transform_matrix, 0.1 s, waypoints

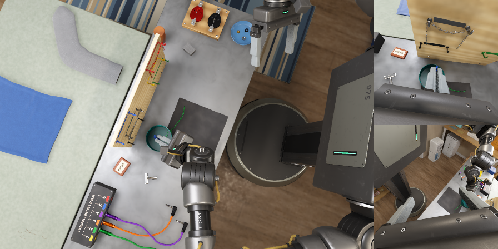R 344 -134 392, -25 73 -63, 74 57 37, 110. L 604 134 134, 69 -20 -70, -27 -96 0, 4. Base. Camera 513 142 1088, 1 -8 -100, -98 -20 0
right matrix: -0.628 0.738 -0.246 0.344 0.377 0.565 0.733 -0.134 0.680 0.368 -0.634 0.392; gripper: 0.110
left matrix: 0.669 -0.272 0.692 0.604 -0.189 -0.962 -0.195 0.134 0.719 0.000 -0.695 0.134; gripper: 0.004
base: 0.000 0.000 0.000

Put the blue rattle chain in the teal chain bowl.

right matrix: -0.629 0.738 -0.246 0.344 0.377 0.566 0.733 -0.133 0.680 0.368 -0.634 0.392
left matrix: 0.667 -0.272 0.693 0.603 -0.184 -0.962 -0.201 0.134 0.722 0.006 -0.692 0.040; gripper: 0.000
base: -0.001 0.000 0.000
